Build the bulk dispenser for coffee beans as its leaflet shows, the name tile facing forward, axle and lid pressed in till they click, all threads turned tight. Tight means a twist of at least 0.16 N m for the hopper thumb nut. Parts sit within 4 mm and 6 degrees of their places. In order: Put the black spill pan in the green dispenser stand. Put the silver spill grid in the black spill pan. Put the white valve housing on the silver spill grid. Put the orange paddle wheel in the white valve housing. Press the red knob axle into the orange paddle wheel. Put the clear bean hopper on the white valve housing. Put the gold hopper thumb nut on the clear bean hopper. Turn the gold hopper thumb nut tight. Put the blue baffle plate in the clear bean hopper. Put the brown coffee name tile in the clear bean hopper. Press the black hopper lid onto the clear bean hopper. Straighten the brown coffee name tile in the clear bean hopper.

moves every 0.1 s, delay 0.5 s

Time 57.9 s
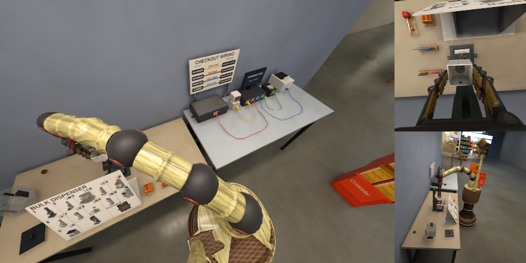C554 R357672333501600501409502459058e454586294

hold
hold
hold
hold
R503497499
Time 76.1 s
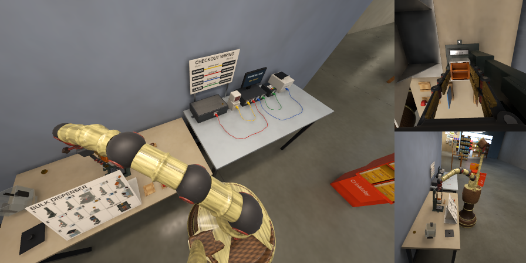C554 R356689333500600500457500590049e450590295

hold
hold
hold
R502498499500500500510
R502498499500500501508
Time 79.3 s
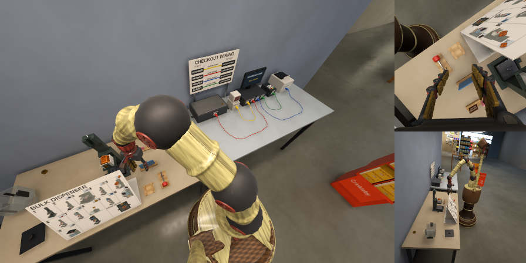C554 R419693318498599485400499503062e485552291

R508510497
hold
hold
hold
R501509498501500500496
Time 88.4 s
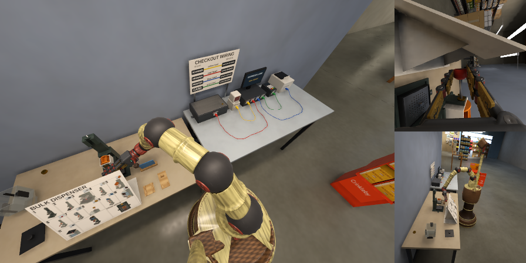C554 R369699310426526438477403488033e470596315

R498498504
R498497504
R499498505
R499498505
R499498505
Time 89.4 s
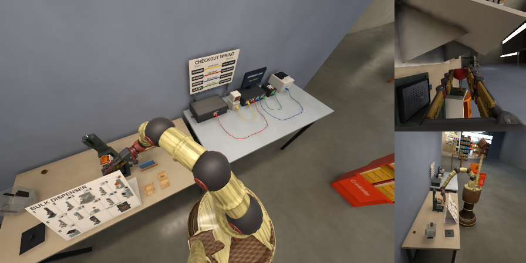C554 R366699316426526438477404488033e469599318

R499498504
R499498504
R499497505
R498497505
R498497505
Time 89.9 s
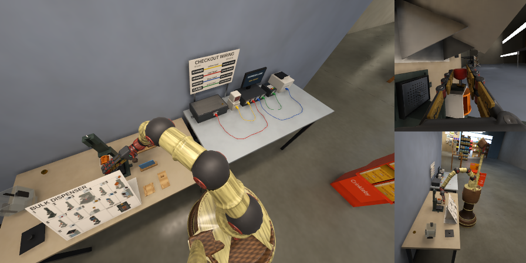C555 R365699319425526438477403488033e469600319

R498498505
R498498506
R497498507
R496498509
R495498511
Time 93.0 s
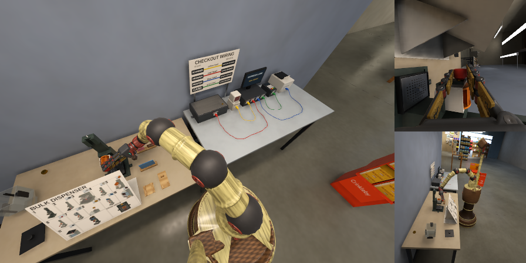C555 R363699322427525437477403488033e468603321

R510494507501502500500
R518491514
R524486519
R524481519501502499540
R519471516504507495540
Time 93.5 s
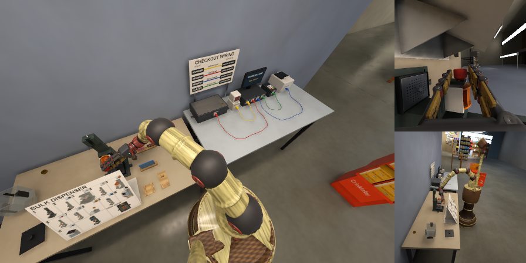C555 R363699322427525437477403488044e468603321

R514461511507513492540
R512456508509519489540
R512458508510522486540
R513459510509524484540
R515459512508524483540
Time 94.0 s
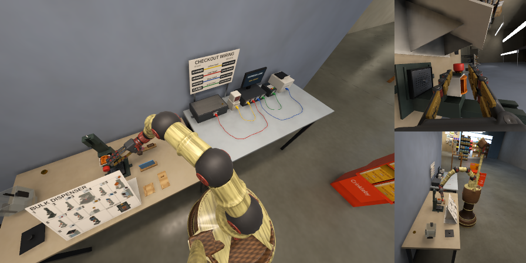C555 R372693330424527441475404488044e474597323

R518460514507525481540
R519460514506525481540
R516466512505521484539
R513475510504516488500
R511482509502513490500
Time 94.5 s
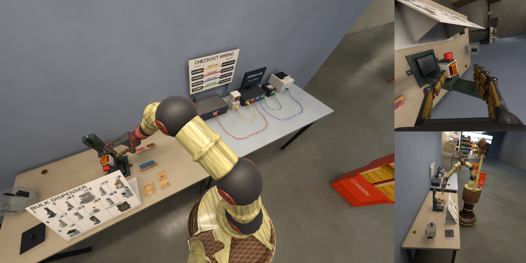C554 R378673336418551476450414488075e488565307

R511482509501512490500
R511482507501511491500
R512483507501511491500
R512485507501511492500
R512485508500511492500
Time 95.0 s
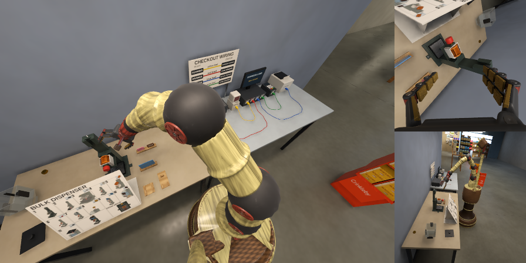C554 R386657342431572509428431504119e500544289

R513486508500511491500
R518482512499515488500
R525478516498520484500
R531474521497525482500
R536474524496527480500
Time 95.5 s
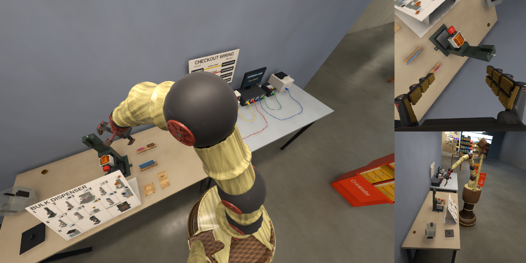C554 R392649346446581522421442519128e503536284

R539477525494528479500
R540480526492528480500
R540485525491527481500
R540488524491524484500
R536492520493518487500
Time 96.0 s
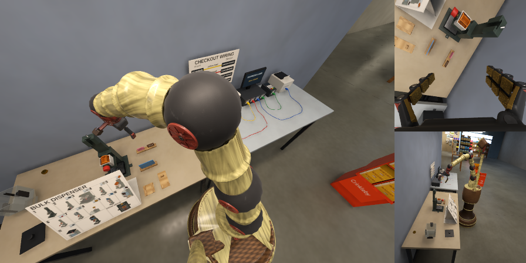C554 R403640354475592531420462547128e504535282

R529495516495512491500
R520497509497507495500
R510498504
hold
hold
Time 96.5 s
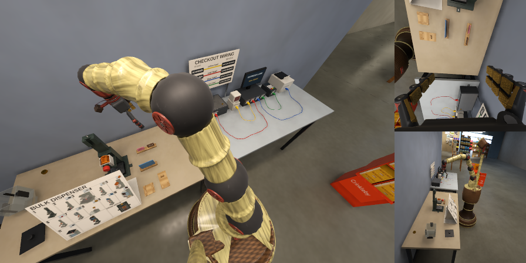C554 R423632366515597518444493582128e496541291

hold
hold
hold
hold
hold
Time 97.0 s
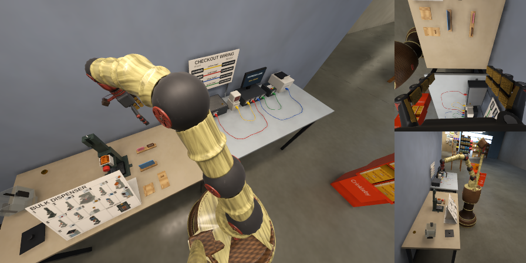C554 R429631370522597513451500587128e494544296

R502498499
B500502500
B499505500
B499508500
B498511500
B498515499
B497519499
B497522499
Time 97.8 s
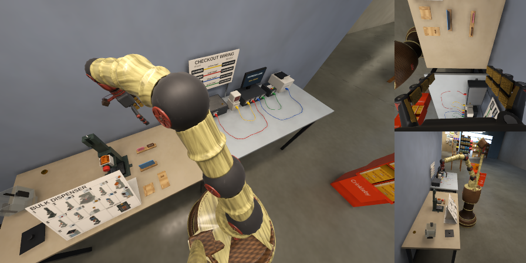C554 R429632370522597513451500587128e494544296

B496525500
B495528499
B495532499
B495535499
B494538499
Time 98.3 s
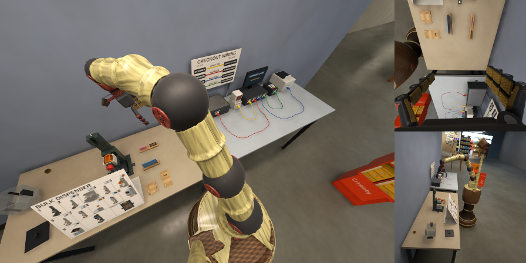C555 R429632370522597513451500587128e494544296

B493540499
B493543499
B493545499
B493548499
B493550499
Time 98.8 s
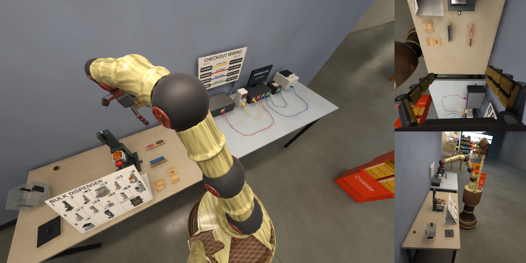C555 R429631370522597513451500587128e494544296

B492552498
B492554498
B492556498
B491557499
B491558499
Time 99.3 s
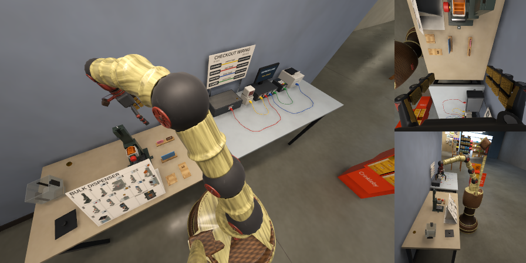C555 R429632370522597513451500587128e494544296

B491560499
B491561498
B490561498
B490562498
B490562498
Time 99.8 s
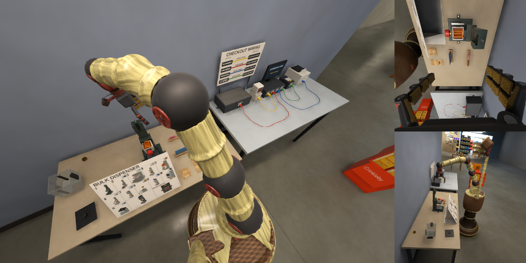C555 R429632370522597513451500587128e494544296

B491562498
B491562499
B491562499
B490562498
B490561498
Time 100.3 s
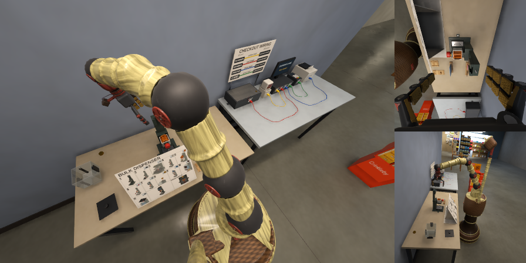C555 R429632370523597513451500587128e494544296

B491560498
B491559499
B491558498
B492556498
B492554498
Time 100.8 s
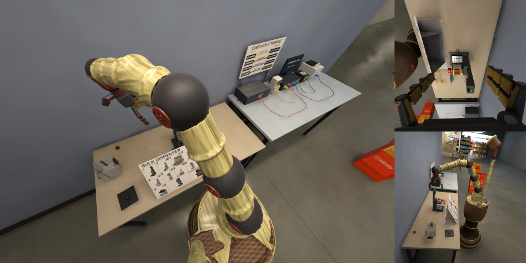C555 R429632370523597513451500587128e494544296

R502498500 B492552499
B492551499
B492549499
B493546499
B493543499
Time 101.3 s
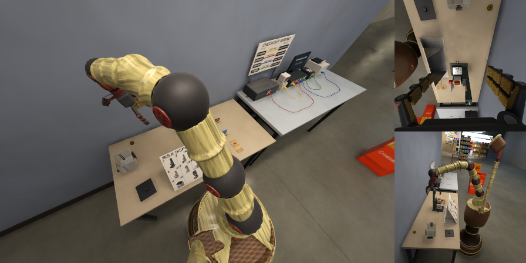C554 R429631370523597513451500587128e495544297

B494541499
B494539498
B495536499
B495532499
B496529499
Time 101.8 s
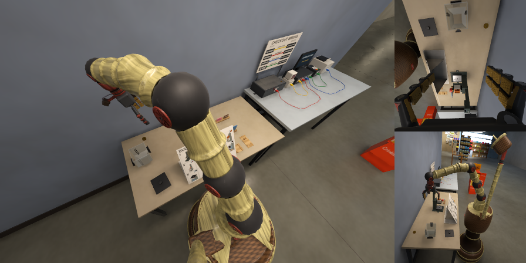C554 R429631370523597513451500587128e495544297

B496526499
B496523500
B497520500
B498516499
B498513499
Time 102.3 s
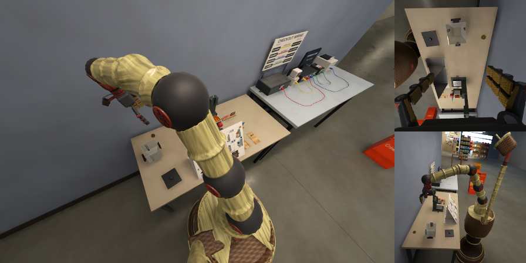C554 R429632370523597513451500587128e495544297

B498509500
B499506500
hold
hold
hold
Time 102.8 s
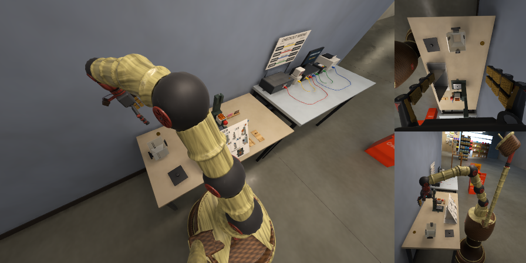C554 R429631370523597513451500587128e495544297

R499503494
R497510490500499500500
R497527487
R498542488500499500500
R498554489500498500500
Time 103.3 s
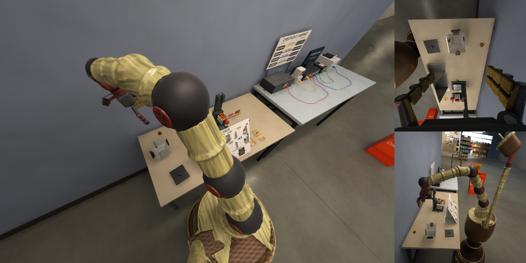C554 R429631370523597513451500587128e495544297

R498556491
R499557491500498500500
R500556492
R502552493500498501500
R503545495
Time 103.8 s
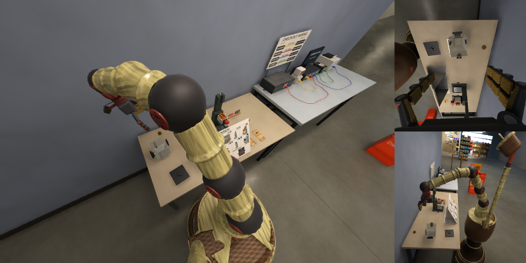C554 R428642366523597513450500586128e492545296

R503533497
R502522499
R502510499
R502502499
hold
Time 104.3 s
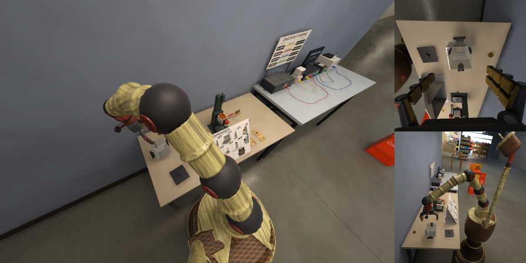C554 R426672363523596513447501585128e485552300

hold
hold
hold
R500498499
hold
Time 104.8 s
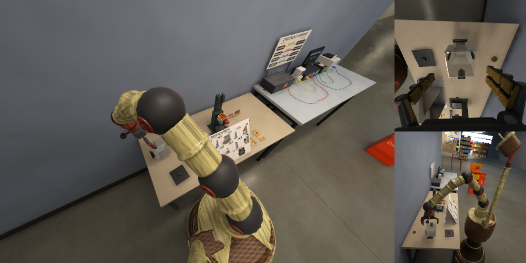C555 R427683362522597514446500584128e482555302

hold
hold
R503509501
R505521503
R507530504
R506529505
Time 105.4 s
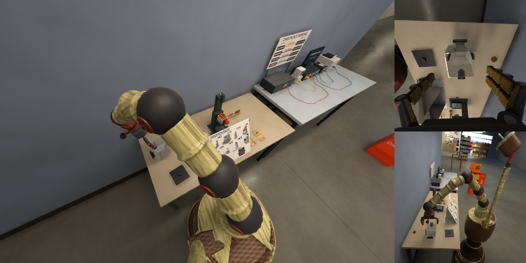C554 R427682362522597514446500584128e482556302

R506524503
R505517502501499501500
R505514501
R505514501
R505514501500500500500
R504513501
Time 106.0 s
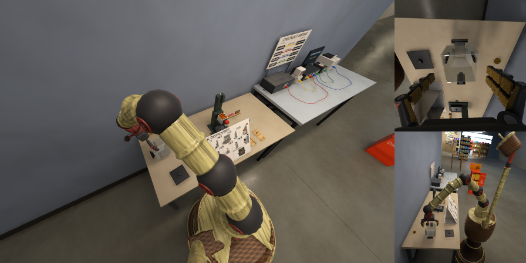C555 R428693364522597513447501585128e479560305

R504512501
R504512501
R505512501
R504512501
R503507501
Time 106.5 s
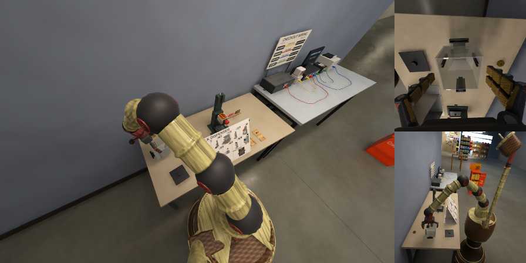C554 R430702365522597514446500584128e477564308

hold
hold
hold
R501498499500500500460
R501498499500500500460
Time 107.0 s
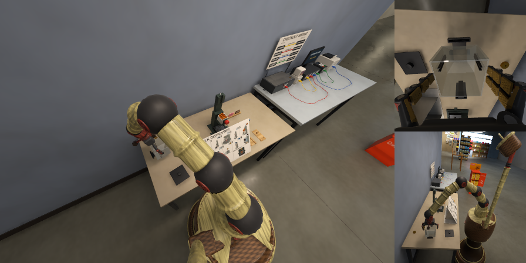C555 R432710366522597514446500584128e475568311

R501498499500500500460
hold
hold
R501498499500500500460
R501498500500500500460
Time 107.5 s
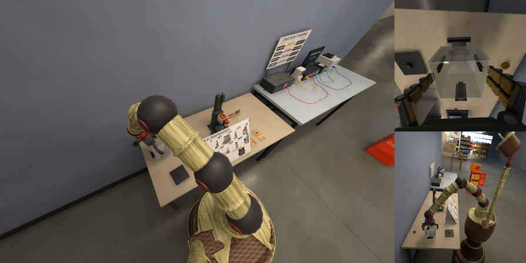C555 R432710366522597514446500584128e475568311

R501498500500500500490
R501498500500500501490
R501498499500500500490
R501497499
R501489499
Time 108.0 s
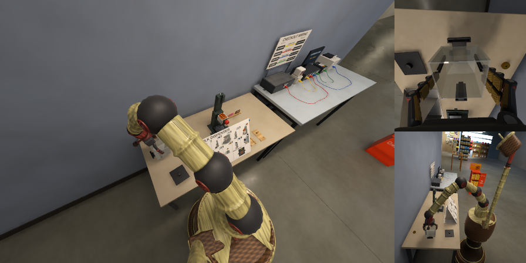C555 R432710366522597514446500584110e475568311

R501480499
R501475500
R502478499
R502486499
hold
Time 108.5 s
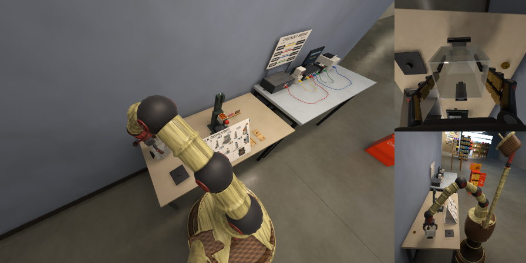C555 R432710366522596514446501584109e475568311

hold
hold
R509486502500498500500
R518474506500496500500
R531463511500491501500
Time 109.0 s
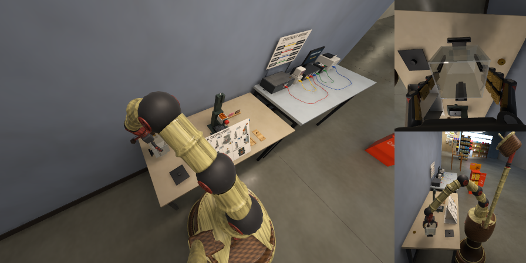C554 R432702366522597514446500584109e478564309

R541460514500487500500
R549459517500483500500
R552461519500481499500
R555464521500480499500
R556465521500480499500
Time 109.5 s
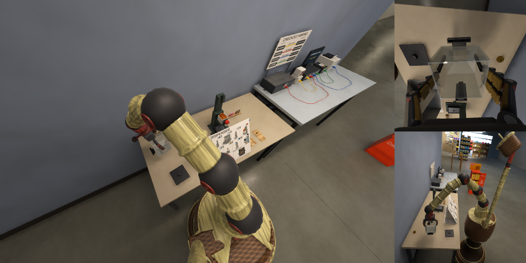C555 R436696367521597515442500582109e482560307

R557466522500480500500
R557467522500480500500
R558468522501481499500
R558469522501481499500
R558470522500480499500
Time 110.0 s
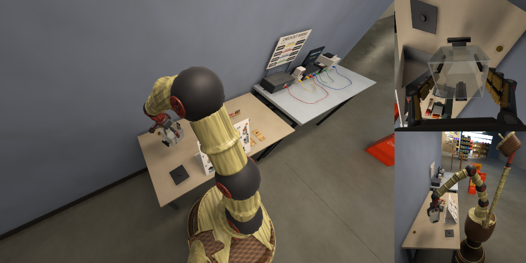C555 R461677377515597521419500559109e502545302

R558471523500480499500
R559472524501480499500
R559472524501480499500
R559473524501480499500
R559474525501480499500
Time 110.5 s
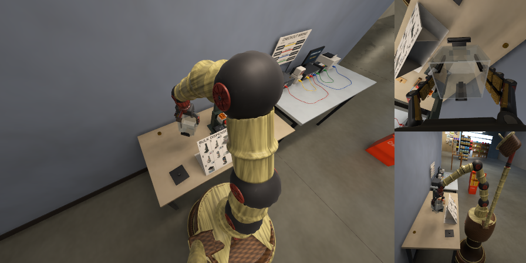C555 R490662388507597525404500526109e522535295

R560477526500480499500
R560479527500480499500
R559483528501481500500
R555487529501482500500
R545496528501487499500
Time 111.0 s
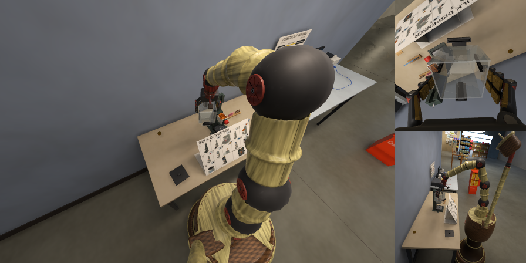C555 R519649400497596526400500490109e535532291

R531505526501492499500
R513511520
R501511514501499499500
R496506507
hold
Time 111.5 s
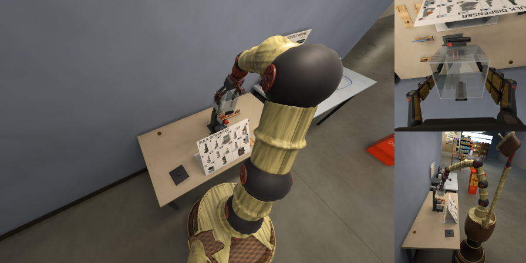C555 R548641415488597523410499457109e545535300

R499498498
hold
hold
hold
R498498499
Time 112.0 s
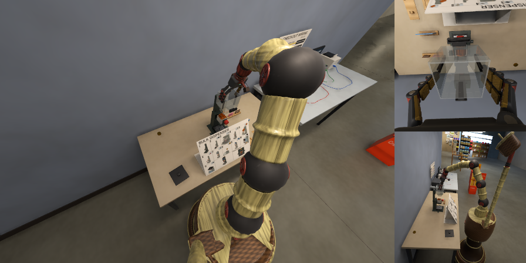C555 R553646423488596523412501453109e549540309

R497498498
hold
hold
hold
R499498499
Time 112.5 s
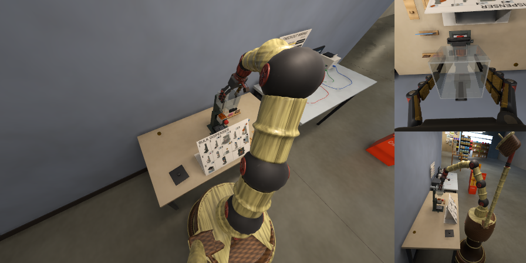C555 R553646423488596524412501453109e549540310

R498498500
R496499501
R495499502501500499500
R496500501
R497501500
R499503499
R500504498
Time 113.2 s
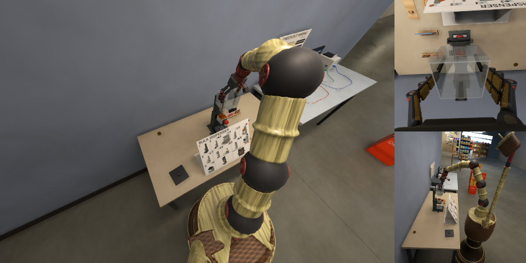C555 R552646423488596524412501453109e548540310

R500504498
R499503498
R499503499
R499503499
R500503499
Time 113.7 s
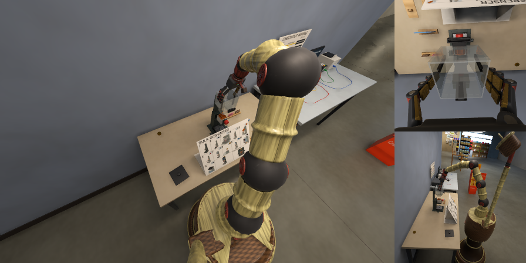C555 R551648424489596524412502453109e548541311

R500503498
R500503498
R499504498
R499504498
R499504498
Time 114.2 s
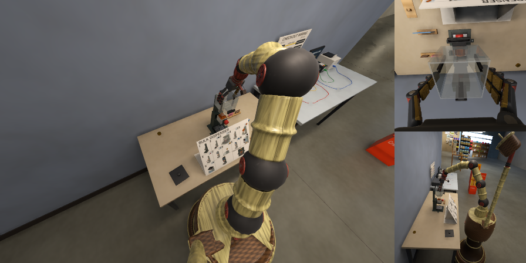C555 R551651424489596524412502453109e548541312

R500503498
R500504498
R499504498
R499504499
R499503499
